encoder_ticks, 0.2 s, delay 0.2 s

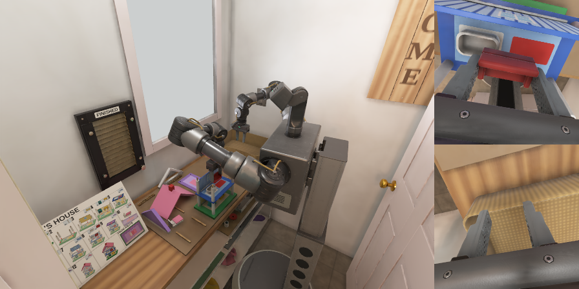R joints 123 52 -122 119 -76 15 69, 450 -371 242, 0 0 -100, 99 -11 0, 41. L joints 110 5 -107 117 -67 12 13, 411 39 202, -1 0 -100, -14 -99 0, 64. Torso joints 760. Base. Camera -79 851 924, 45 -76 -48, -86 -50 -1
3451,2638,658,3401,1181,2219,2837,41,3302,2103,827,3374,1286,2180,2196,64,760,0,0,2048

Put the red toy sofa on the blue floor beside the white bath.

3451,2638,659,3404,1181,2219,2841,41,3244,2024,812,3309,1293,2132,2226,58,760,0,0,2048
